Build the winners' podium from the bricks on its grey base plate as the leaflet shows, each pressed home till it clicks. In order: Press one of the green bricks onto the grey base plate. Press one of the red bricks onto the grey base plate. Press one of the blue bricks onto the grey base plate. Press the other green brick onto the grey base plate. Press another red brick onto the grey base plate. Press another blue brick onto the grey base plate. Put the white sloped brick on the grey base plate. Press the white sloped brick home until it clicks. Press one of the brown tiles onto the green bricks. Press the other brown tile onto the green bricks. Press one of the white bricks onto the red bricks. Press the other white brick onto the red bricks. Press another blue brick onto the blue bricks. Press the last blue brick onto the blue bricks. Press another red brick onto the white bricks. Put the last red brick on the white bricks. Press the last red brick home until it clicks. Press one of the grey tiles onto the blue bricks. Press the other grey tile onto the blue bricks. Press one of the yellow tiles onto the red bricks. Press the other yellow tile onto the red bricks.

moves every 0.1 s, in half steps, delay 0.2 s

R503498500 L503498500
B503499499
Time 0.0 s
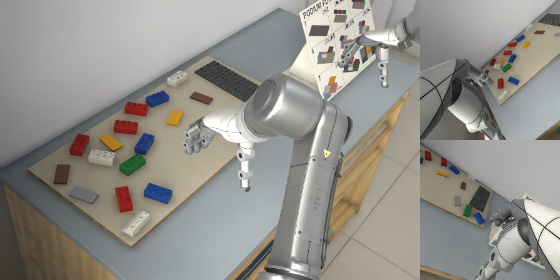C542 R617682529500600500432500573104t509490633i525612635m507613635r489613631e712660540 L523660415500600500568500427104t509510633i525388635m506387635r489387631e545660323

B510496495
B520493491
B530489486
B539486482
L503498503 B546484479
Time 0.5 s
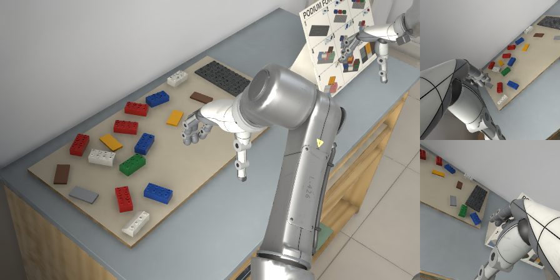C542 R618682541500600500434500575104t509490633i525612635m507613635r489613631e712660547 L520660431500600500566500425104t509510633i525388635m506387635r489387631e540660336

B550482478
B552481476
B551481476
B550482477
B546483479
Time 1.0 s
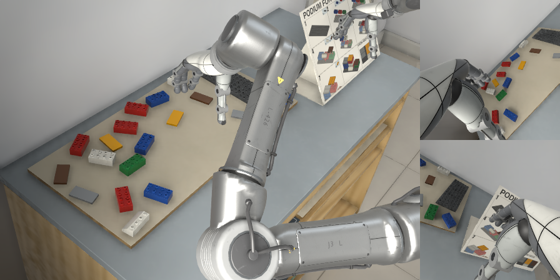C542 R620682571500600500440500580104t509490633i525612635m507613635r489613631e715660571 L514660468500600500560500420104t509510633i525388635m506387635r489387631e525660375

B540485481
B532488485
B524492489
B513496494
hold
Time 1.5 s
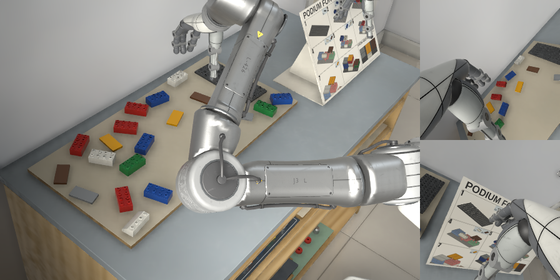C542 R624682596500600500446500584104t509490633i525612635m507613635r489613631e719660589 L511660500500600499554499416104t509510633i525388635m506387635r489387631e517660404

hold
hold
hold
hold
hold
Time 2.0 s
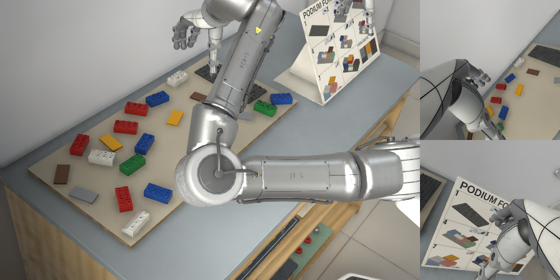C542 R624682596500600500446500584104t509490633i525612635m507613635r489613631e719660590 L511660500500600500554500416104t509510633i525388635m506387635r489387631e516660406

hold
hold
hold
hold
E507499
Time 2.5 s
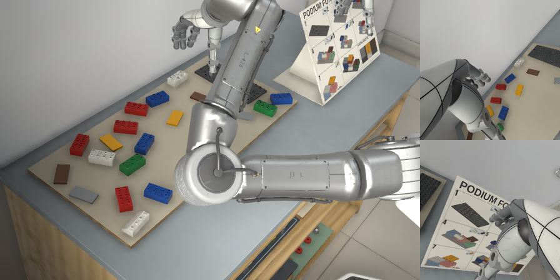C542 R624682596500600500446500584104t509490633i525612635m507613635r489613631e719660590 L511660500500600500554500416104t509510633i525388635m506387635r489387631e516660406

E529495
E561490
E591485
E608482
E605482
E583486
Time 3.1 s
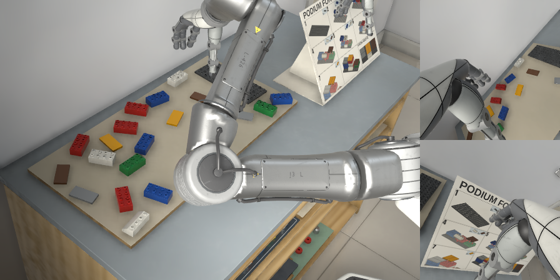C542 R624682596500600500446500584104t509490633i525612635m507613635r489613631e719660590 L511660500500600500554500416104t509510633i525388635m506387635r489387631e516660406

E550492
hold
hold
hold
hold
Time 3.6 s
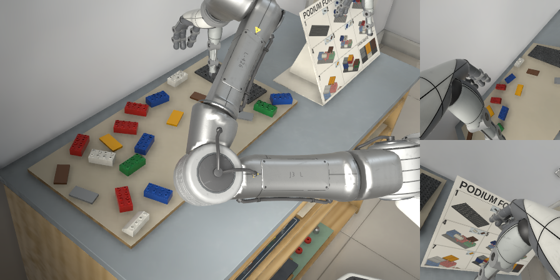C542 R624682596500600500446500584104t509490633i525612635m507613635r489613631e719660590 L511660500500600500554500416104t509510633i525388635m506387635r489387631e516660406

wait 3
Li498500500m499510500r500504501
Li495500500m499537491r499525499
Li493500500m499559467r499561478
Li494500500m501551450r500563450
Lr502539444
Lm501507482
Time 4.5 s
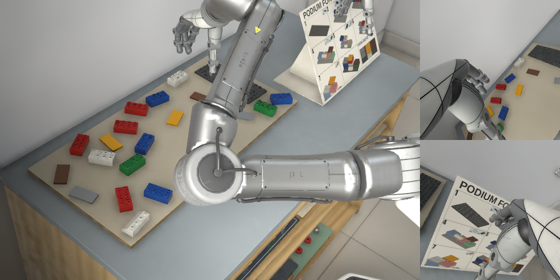C542 R624682596500600500446500584104t509490633i525612635m507613635r489613631e719660590 L511660500500600500554500416077t509510633i518388635m505446604r488447609e516660406

Lm501502493
Lm500500495r500500496
hold
hold
hold
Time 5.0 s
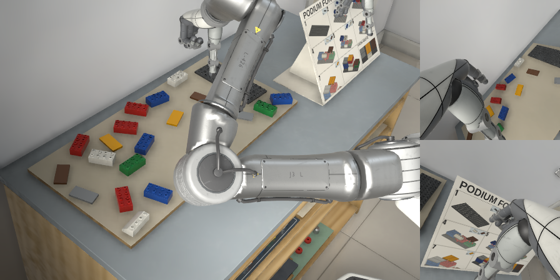C542 R624682596500600500446500584104t509490633i525612635m507613635r489613631e719660590 L511660500500600500554500416074t509510633i517388634m507453581r489457572e516660406

hold
R502484499 L477488491500484500500t500497501i499505501
R502470499 L449480483500466500500t501494501i499509501
R504458499 L428482478500458500500t502491501i500511501
R504454499 L419492477501454502500t502490500i500506500
R502456499 L416504476501450502500t501491500i500505500e504480499
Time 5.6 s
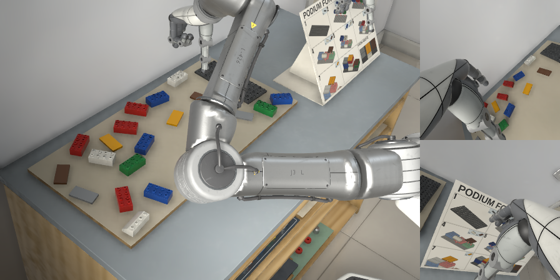C542 R624677596500600500446500584104t509490633i525612635m507613635r489613631e718657589 L501658498501600500570499429063t510504634i516397635m506453581r489457572e517658406

R502466499 L421518477499450503500t499500500i500504500e503486497
R502478499 L432538479499450503500t500489501i501517501m500500497r500499498e499504503
L445562485501450502500t500498500i500502500m500500499r501500500
L459578488501450502500t500499499
L470584490499450503500t499503499i500497499r500500501
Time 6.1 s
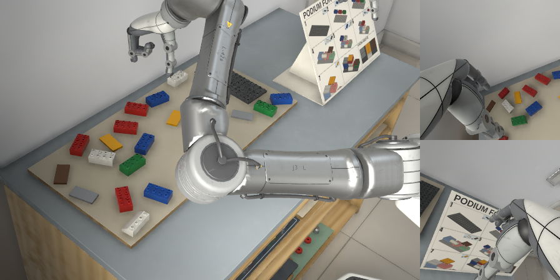C542 R624669596500600500446500584104t509490633i525612635m507613635r489613631e717653589 L480668492501600500596499472046t511493635i517408636m507453579r489457571e517657405

L480588493499450503500i500497500m500500501e492528518
L485590495498450501500e493520520
L488588496498450501500t500499500e491522523
L490588497501452502500e492520529
L494590496500452500500e492514531
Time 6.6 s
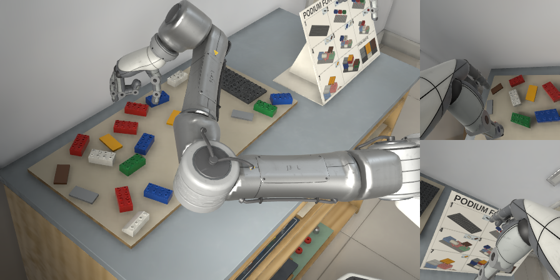C542 R624669596500600500446500584104t509490633i525612635m507613635r489613631e717653589 L474692491501600500598499519051t511495634i516403636m506453580r489456571e515663409

L497588497498452501500e491510540
L497584499498452501500e491510540
L499580498500456500500e493508543
L501568497500462500500e495508536
R504498499 L501554497501468502500e495512532
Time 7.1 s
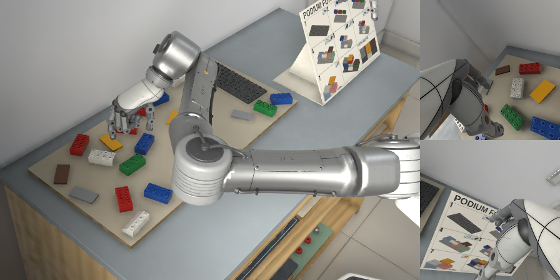C542 R624669596500600500446500584104t509490633i525612635m507613635r489613631e717653589 L473714490501600500583499556051t511494634i516403636m506453580r489456571e514665417

L502542499501474502500e496506529
L502536499500480500500e497512525
L503532501500482500500e497520527
L502530499500484500500
L502516499500490500500
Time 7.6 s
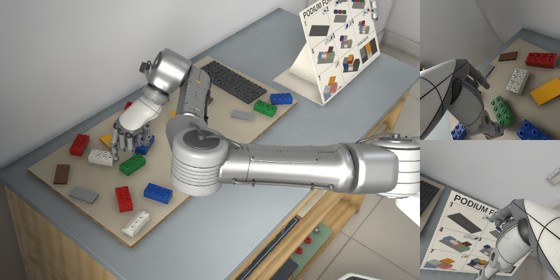C542 R624669596500600500446500584104t509490633i525612635m507613635r489613631e717653589 L472728490500600500566500575051t511494634i516403636m506453580r489456571e513668423

L504502499
hold
hold
hold
hold
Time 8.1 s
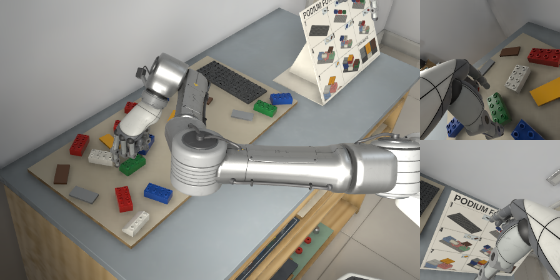C542 R624669596500600500446500584104t509490633i525612635m507613635r489613631e717653589 L472729490500600500564499577051t511494634i516403636m506453580r489456571e513669424

L502496499
R506498498 L504494499
hold
R504498500
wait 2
L504516499
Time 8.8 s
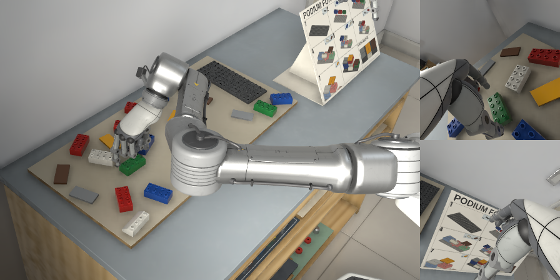C542 R624669596500600500446500584104t509490633i525612635m507613635r489613631e717653589 L473729490500600500564500577051t511494634i516403636m506453580r489456571e513669424

L506530498498500501500
L506528498
L504516499
hold
hold
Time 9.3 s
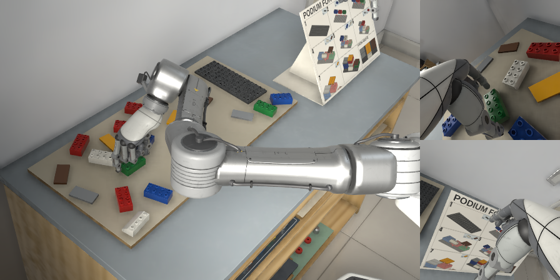C542 R624669596500600500446500584104t509490633i525612635m507613635r489613631e717653589 L473735490500600499564500577051t511494634i516403636m506453580r489456571e513672424

hold
Lt501498500i500502500
Lt501496500i500504500
hold
Lt501496500i500504500
Lt501496500i500504500
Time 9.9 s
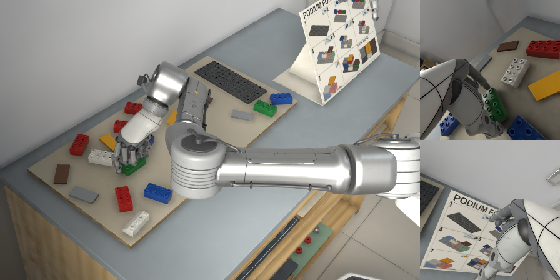C542 R624669596500600500446500584104t509490633i525612635m507613635r489613631e717653589 L473735490500600499564500577045t512491634i516407636m506453580r489456571e513672424

Li500504500
Lt501497500i500504500
Lt501497500i500504500
Li500503500
Lt500491499i500509499m500500497r500500497
Lt501485499i501515499
Lt500485499m500500496r500500497
L503484501t501484498i502516498m500500497r500500497
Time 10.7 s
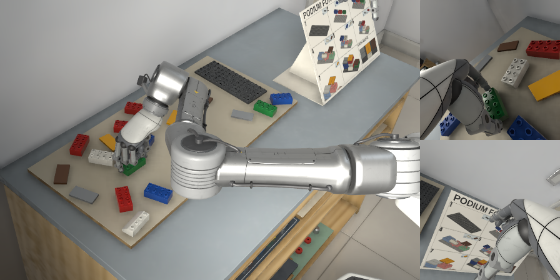C542 R624669596500600500446500584104t509490633i525612635m507613635r489613631e717653589 L473735490500600499564500577039t512487634i516412635m507453578r489456569e513672424

L503460501t500484498i501516498m500500497r500500497e500480504
L512450521500510500500t501484498m500500497r500500497e500466517
L529458560500526500500t501483498m500500497r500499497e499474537
L541474591500538500500t500483498m500500497r500499497
L546486609500544500500t500484498m500500497r500499497
